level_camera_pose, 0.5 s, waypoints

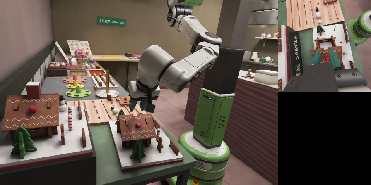R 10 245 586, -18 82 55, 94 -3 34, 32. Base. Camera 404, 2 31 95, 100 -7 0
R503561396482582555594497534032 B500500500

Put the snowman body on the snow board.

R486573437493598521584494554045
